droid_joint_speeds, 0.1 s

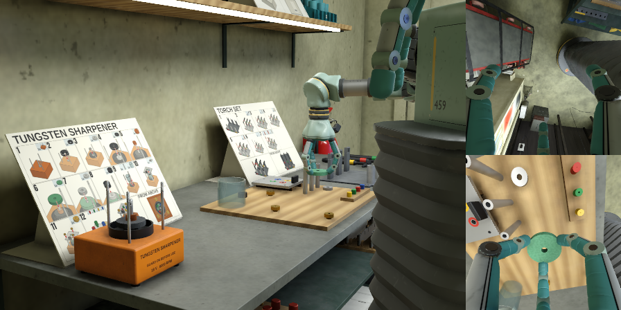R joints 108 124 -108 90 -134 106 21, 89 -710 101, 0 -1 -100, -7 100 -1, 50, tips 0 -32 146, 29 16 146, -29 17 146. L joints -12 124 28 118 -87 104 -84, 345 357 387, 0 0 -100, 0 -100 0, 142, tips 0 82 147, 71 -41 147, -71 -41 147. Torso joints 456. Base. Camera 604 796 397, -17 -97 -16, -99 17 0

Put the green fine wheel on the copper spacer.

[0.07, -0.20, 0.08, 0.58, -0.14, 0.37, 0.56, 0.75, 0.000, 0.000, 0.000, 0.000, 0.000, 0.000, 0.000, 0.000, 0.000, 0.03, 0.00, 0.00, 0.00, 0.00, 0.02, -0.01, 0.00, 0.000, 0.000, 0.000, 0.000, 0.000, 0.000, 0.000, 0.000, 0.000, -0.007, 0.000, 0.000, 0.00]
